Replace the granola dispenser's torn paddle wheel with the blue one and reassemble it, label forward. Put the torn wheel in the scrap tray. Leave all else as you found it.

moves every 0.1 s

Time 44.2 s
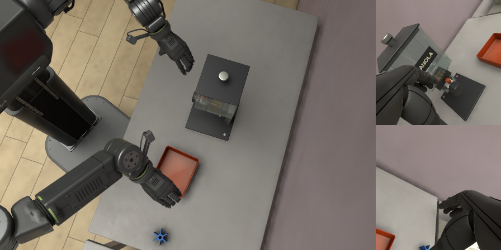C576 R484733268500600500578500438081t513490603i518589604m503590605r489590602l476588586e407663239 L488741363500600500422500562080t513510603i518411604m503410605r489410602l476412586e426715436

R498499500 L498499500
hold
Li501500500r500509501l500502501
Lm501500500r500536496l502520506
Li502500500m502500500r502554473l505545497
Lr502545457l506552473
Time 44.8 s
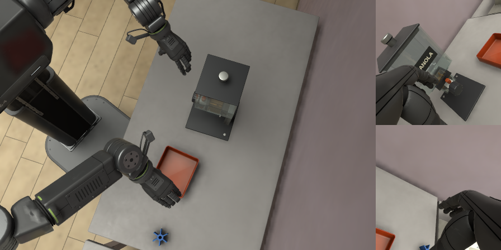C576 R483733268500600500578500438081t513490603i518589604m503590605r489590602l476588586e407663239 L487741363499600500422500562080t513510603i519411604m504411605r489445597l478433591e426715436

Lr502522461l504534460
hold
Ll500500487
Ll501500498
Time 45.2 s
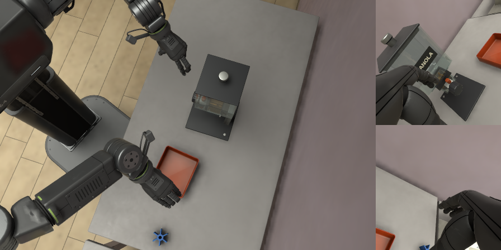C576 R483733268500600500578500438081t513490603i518589604m503590605r489590602l476588586e407663239 L487741363499600500422500562080t513511603i520411604m505411605r491467558l482468552e426715436

Lr500500498l500500498
Ri501500500r500491501l500498501
Rm501500500r500464495l502480506
Ri502500500m502500500r502446473l505455497 Lr500499499
Rr502456456l506448473
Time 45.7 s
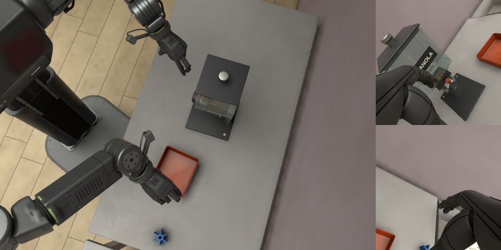C576 R483733268500600500578500438081t513490603i519589604m505590605r490544588l479555589e407663239 L487741363499600500422500562080t513511603i520411604m505411605r491467556l482468550e426715436

Rl504466460
Lr500499499
Rl500500487
Rr500500498l501500498
Rr500500498l500500498 L499499499
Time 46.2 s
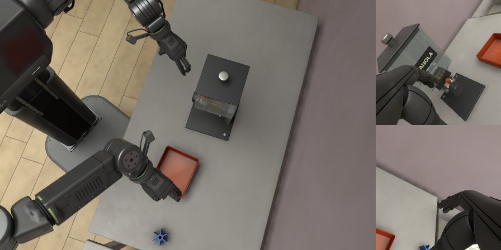C576 R483733268500600500578500438081t513489603i520589604m505590605r491533559l482532552e407663239 L487741363499600500422500562080t513511603i520411604m505411605r491466555l482468550e426715436

L499498495499501500500
Rr500500498 L500495487497503499500
L500491477494505499500e514508491
L500487467492507499500e521511486
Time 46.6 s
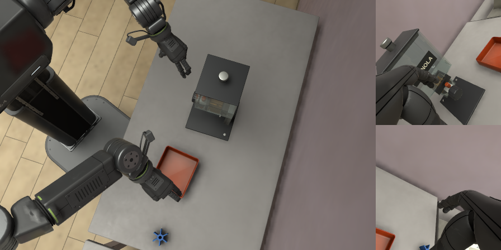C576 R483733268500600500578500438081t513489603i520589604m505590605r491533557l482532550e407663239 L488740359500600497423502564080t513511603i520411604m505411605r491466555l482468550e428716435

Rr500500499 L500482458490509498500e527513482
L499477450488511498500e533513478
L497471444487513497500e539511475
L495464440486515497500e545508471
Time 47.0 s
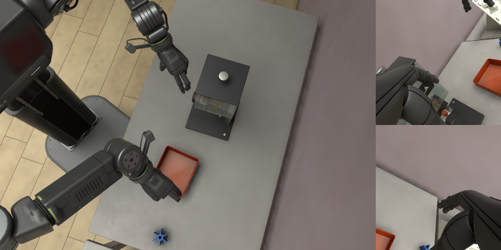C576 R483733268500600500578500438081t513489603i520589604m505590605r491533556l482532550e407663239 L488733344501599485431511572080t513511603i520411604m505411605r491466555l482468550e438720428

L492459438486518496500e549504468
L489454438487519495500e552499465
L485450440488520493500e555492464
L482447444489520492500e555484464
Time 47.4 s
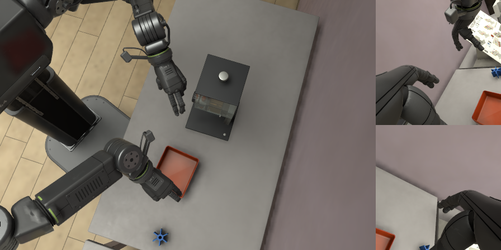C576 R484733268500600500578500438081t513489603i520589604m505590605r491533556l482532550e407663239 L486719323502596472448525581080t513511603i520411604m505411605r491466555l482468550e455721417

L480447449491520492500e554476466
L478448456494520491500e552469467
L478450463496519490500e548462470
L479453470498517490500e544457475
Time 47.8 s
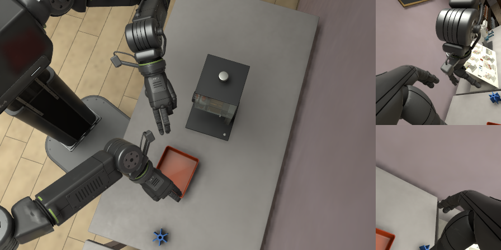C576 R484733268500600500578500438081t513489603i520589604m505590605r491533556l482532550e407663239 L480703308505593464470535588080t513511603i520411604m505411605r491466555l482468550e472711407

L480457477499514490500e538452480
L483461483501511490500e532451484
L486465488502509490500e526451488
L489468492502507490500e520452492
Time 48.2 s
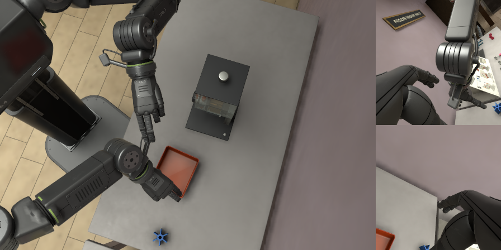C576 R483733268500600500578500438081t513489603i520589604m505590605r491533556l482532550e407663239 L475690301510593464486537592080t513511603i520411604m505411605r491466555l482468550e484696401

L492471496502505491500e515456497
L494474499502503492500e510458499
L496478501503502494500e507463501
L498481502502501495500e504469503
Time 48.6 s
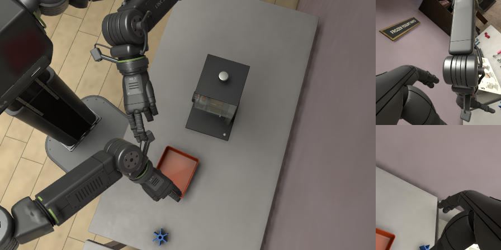C576 R483733268500600500578500438081t513489603i520589604m505590605r491533556l482532550e407663239 L474681300518592466494535593080t513511603i520411604m505411605r491466555l482468550e488682400

L499485502502500496500e502473502
L499488502501499497500e501480503
L499491502501499497500e501487502
L498494501e501493501
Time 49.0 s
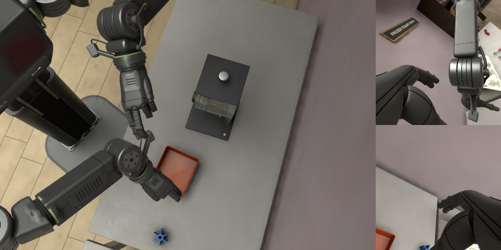C576 R483733268500600500578500438081t513489603i520589604m505590605r491533556l482532550e407663239 L474677301522592468495534594080t513511603i520411604m505411605r491466555l482468550e489674401

Le501497500
L498498500
hold
hold
hold
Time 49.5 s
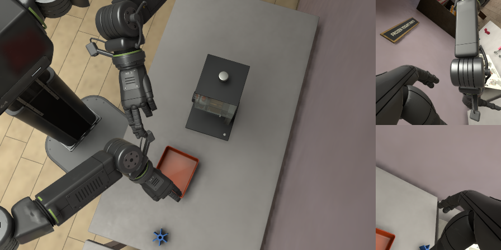C576 R483733268500600500578500438081t513489603i520589604m505590605r491533556l482532550e407663239 L474676301523592468495533594080t513511603i520411604m505411605r491466555l482468550e489673401

hold
L496499500
hold
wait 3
L499500498500500501500
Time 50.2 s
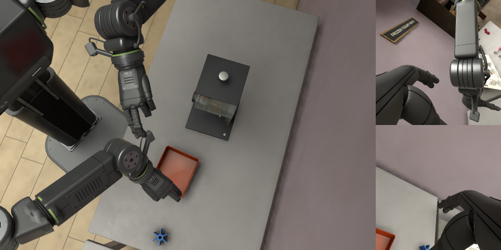C576 R483733268500600500578500438081t513489603i520589604m505590605r491533556l482532550e407663239 L474676301523592468495533594080t513511603i520411604m505411605r491466555l482468550e489673401

L504501492502499504500e503498493
L513504481505496509500e506491481
Re501498501 L524508469509493514500e509483470
Re501500501 L535513459513489517500e510475460
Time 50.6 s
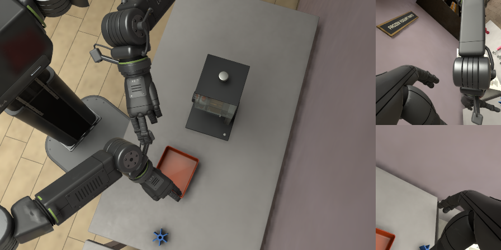C576 R483733268500600500578500438081t513489603i520589604m505590605r491533556l482532550e407663239 L478678297515595473489529595080t513511603i520411604m505411605r491466555l482468550e490671396

L544517455516485517500e508465455
L550516458517481514500e505461454
L553512466515479509500e500457458
L549506477512480505500e497462466
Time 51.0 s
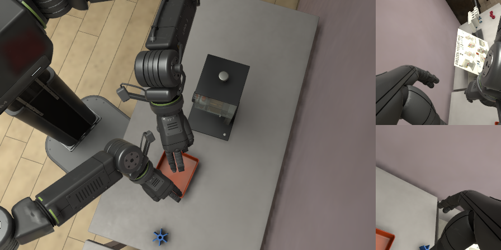C576 R484733268500600500578500438081t513489603i520589604m505590605r491533556l482532550e407663239 L493683284500600492469507595080t513511603i520411604m505411605r491466555l482468550e493659382

L538501488508484501500e496471475
L523498495505490500500e496480486
Le498490492
hold
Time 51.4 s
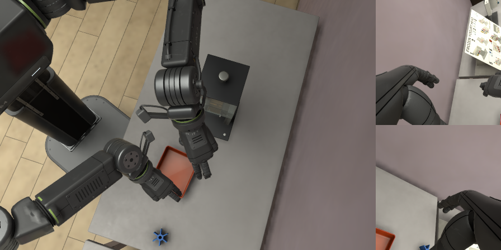C576 R483733268500600500578500438081t513489603i520589604m505590605r491533556l482532550e407663239 L503684281499600500456499590080t513511603i520411604m505411605r491466555l482468550e491652376

L500499500500499499500
hold
hold
hold
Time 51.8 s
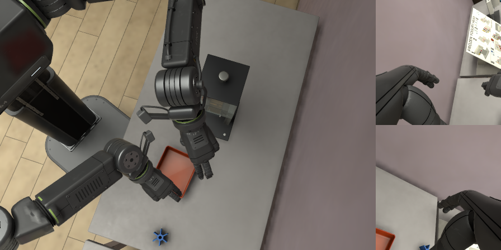C576 R483733268500600500578500438081t513489603i520589604m505590605r491533556l482532550e407663239 L503684281499600500455500589080t513511603i520411604m505411605r491466555l482468550e491651376

R497502503503501500500
R493506510509502502500
R487511520517504503500e496509495
R481514531527507505500e494510493
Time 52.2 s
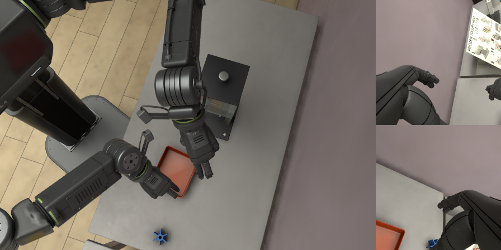C576 R481735272498599511577509436081t513489603i520589604m505590605r491533556l482532550e407664239 L503684281499600500455500589080t513511603i520411604m505411605r491466555l482468550e491651376

R476514543537510507500e491512490 Le500500498
R471510554547514510500e488517487
R469502563555519512500e484520485
R469489569562524515500e480523483
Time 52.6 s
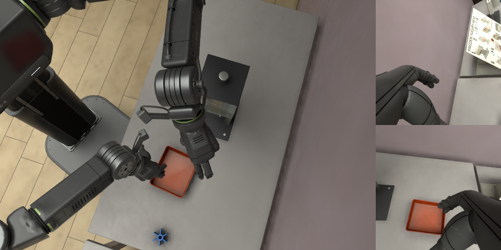C576 R472738292493580560563550440081t513489603i520589604m505590605r491533556l482532550e403668235 L503683281500600500455500589080t513511603i520411604m505411605r491466555l482468550e491651376

R473473568568530518500e478526483
R480456561573536522500e474528482
R489443547576542526500e470528481
R499435528577546531500e469529483
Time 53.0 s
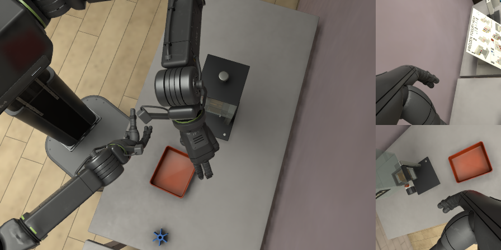C576 R467722312516513598526595483081t513489603i520589604m505590605r491533556l482532550e396676229 L503684281499600500455500589080t513511603i520411604m505411605r491466555l482468550e491651376

R508434505577549535500e466531484
R515441482576551540500e463532485
R518456462573552544500e462531487
R517475447570550547500e461529489
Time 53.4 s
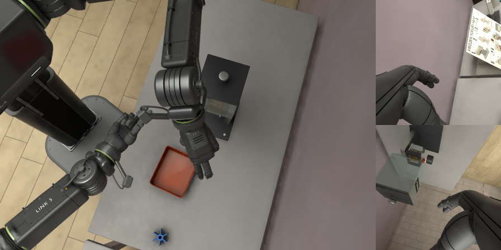C576 R474702306572463559495582558081t513489603i520589604m505590605r491533556l482532550e385684224 L503684281499600500455500589080t513511603i520411604m505411605r491466555l482468550e491651376

R512496439566548549500
R503515438561545551500
R493530443555541551500
R484538452549536548500e468516496
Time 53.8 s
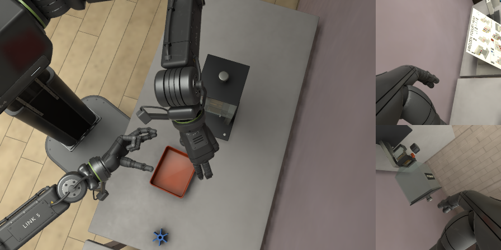C576 R476708285600497497504525597081t513489603i520589604m505590605r491533556l482532550e373691221 L503684281499600500455500589080t513511603i520411604m505411605r491466555l482468550e491651376

R476542462543531545500e470514497
R471541473537526541500e473512498
R470537482530521536500e478509499
R472531489524516530500e482505499
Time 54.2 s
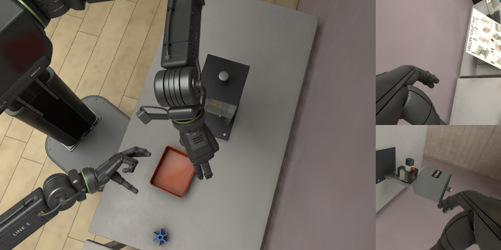C576 R467722274586547477529492595081t513489603i520589604m505590605r491533556l482532550e364695220 L503683281500600500455500589080t513511603i520411604m505411605r491466555l482468550e491651376

R476523494517511523500e487503499
R483515498512507515500e492501499
R490508499506504508500
hold
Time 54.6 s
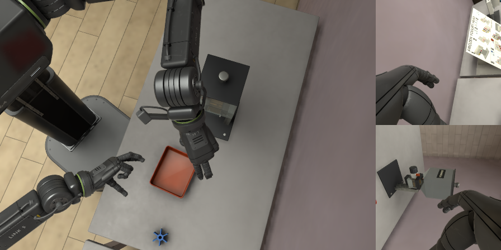C576 R462728273574563478539486591081t513489603i520589604m505590605r491533556l482532550e360696220 L503684281500600500455500589080t513511603i520411604m505411605r491466555l482468550e491651376

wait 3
R499499501500500500500
hold
R499503501e501503500 L499503501e500505498
R499510501e501511500 L499510501e500512498
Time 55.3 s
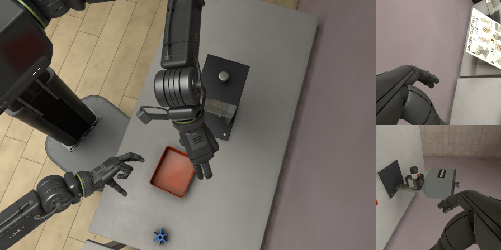C576 R462729273574564478539486591081t513489603i520589604m505590605r491533556l482532550e360697220 L503684281500600500455500589080t513511603i520411604m505411605r491466555l482468550e491651376

R499520501e501520500 L499520501e500521498
R499528501e501527501 L499528500e501528498
R499532501e500530501 L499532500e501530499
R499531500e500529501 L499531501e501530499
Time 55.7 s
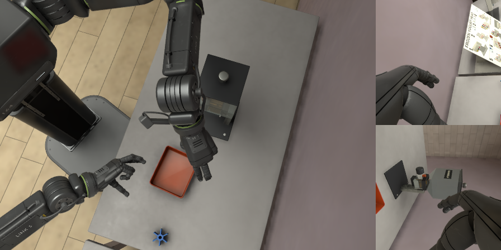C576 R462738273574564478539486591081t513489603i520589604m505590605r491533556l482532550e360704220 L503693280500600500455500589080t513511603i520411604m505411605r491466555l482468550e491659376

R499529500e501528500 L499528501e500528499
R499523501e502525499 L499523501e500527498
R499515501e502518499 L499515501e499519498
Le500512498
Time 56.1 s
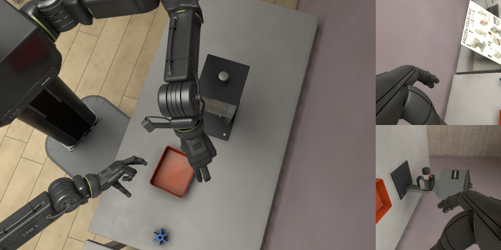C576 R462745273574564478539486591081t513489603i520589604m505590605r491533556l482532550e360713220 L503700281500600500455500589080t513511603i520411604m505411605r491466555l482468550e491668376

hold
hold
hold
hold
B500502507
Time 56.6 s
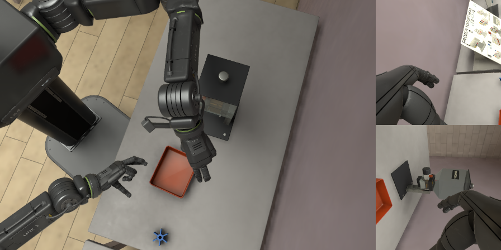C576 R462745273574564478539486591081t513489603i520589604m505590605r491533556l482532550e360714220 L503701281500600500455500589080t513511603i520411604m505411605r491466555l482468550e491669376

B499505521
B499510538
B498514552
B497516561
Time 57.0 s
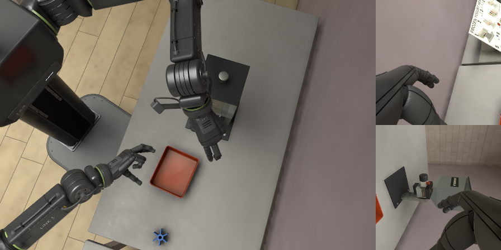C576 R470745285576564486530486594081t513489603i520589604m505590605r491533556l482532550e375714223 L510701297500600500446499584080t513511603i520411604m505411605r491466555l482468550e489669392

B497517566
B497517566
L497498499 B498516561
B498513551
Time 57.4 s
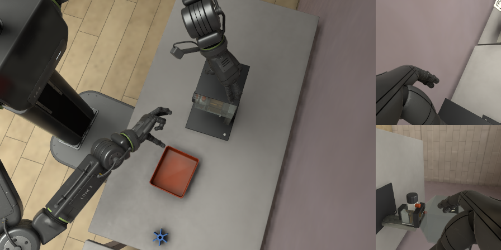C576 R483745314577564500511486598081t513489603i520589604m505590605r491533556l482532550e401714233 L520701333499600500431500572080t513511603i520411604m505411605r491466555l482468550e481669420

L498499498 B499510537
B499505521
hold
hold
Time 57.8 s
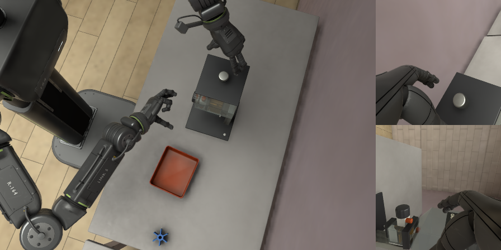C576 R487746325577564506504486599081t513489603i520589604m505590605r491533556l482532550e410714238 L522701347499600500426500567080t513511603i520411604m505411605r491466555l482468550e477669431

hold
hold
hold
hold
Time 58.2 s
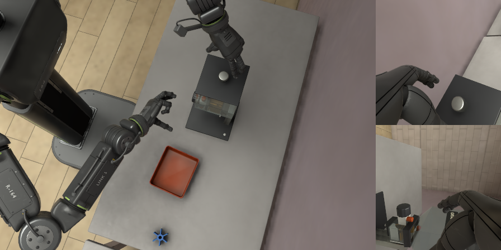C576 R486746323577564506504486599081t513489603i520589604m505590605r491533556l482532550e410714237 L522701345500600500426500567080t513511603i520411604m505411605r491466555l482468550e477669430

hold
hold
hold
L501514493t500495501i500508501m500506500
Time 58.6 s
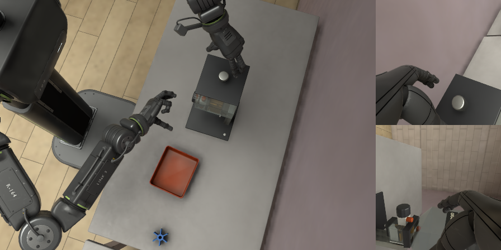C576 R486745324577564506504486599081t513489603i520589604m505590605r491533556l482532550e410714237 L522701345500600500426500567080t513511603i520411604m505411605r491466555l482468550e477669430

L503528488t500489501i500514501m500511500
L503536487t500489501i500514501m500512500
L503535489t500487500i500511500m500512500
L501530494t500490500i500504500m500510500
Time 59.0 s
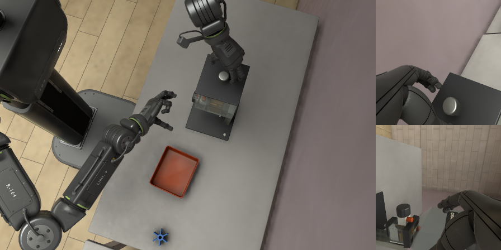C576 R486746324577564506504486599081t513489603i520589604m505590605r491533556l482532550e410714237 L524710342499600500426499567061t513498605i520426606m505423605r491466555l482468550e479673428

L499525497t500495500i500504500m500505500
L498516499t500498500i500501500m500501500
L498508500t500494500i500503500m500502500r500500499l501500499
Lt500498500i500501500r500501500
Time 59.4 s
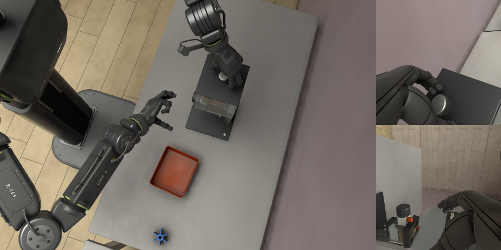C576 R486745324577564506504486599081t513489603i520589604m505590605r491533556l482532550e410714237 L524717341500600500426500567050t513492605i520430606m505428605r492466555l482468550e479676427

Lt500497500i500502500
Lt500492499i500505499m500505499r500500499l500499499
Lt500496500i500504500m500505500r500499500l500500501
Lt500496500i500505500m500505500l500500501
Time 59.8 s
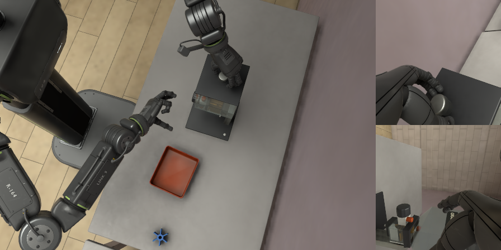C576 R486746324577564506504486599081t513489603i520589604m505590605r491533556l482532550e410714237 L524717341500600500426500567039t513485604i520434605m505434605r492466555l482467549e479676427

Lt500497500i500505500m500504500r500500501
Li500505500m500505500
Lt500496500i500505500m500505500
Lt500497500i500505500m500504500
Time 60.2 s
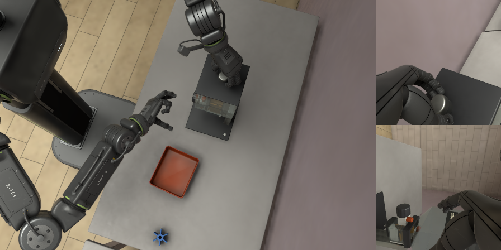C576 R486746324577564506504486599081t513489603i520589604m505590605r491533556l482532550e410714237 L524717341500600500426500567030t513482604i520440605m505439605r492466556l482467550e479676427

Lt500497500i500505500m500505500
Lt500496500i500505500m500505500
Li500505500m500505500
Lt500501500i500505500m501500500
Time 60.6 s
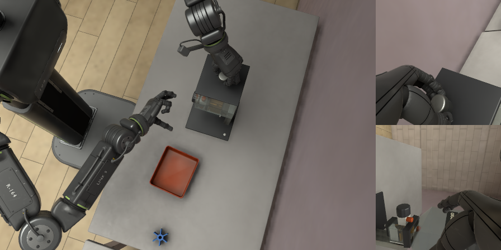C576 R486746324577564506504486599081t513489603i520589604m505590605r491533556l482532550e410714237 L524717341500600500426500567023t513480605i520445606m505444605r492466556l482467550e479676427

Lt500496499i500502499m500502499
Lt501489497i499503498m500504498r500500498l500500498
Lt501488497l501500498
Li499504499r500500497
Lt500491498i500505499m500505498l501500498
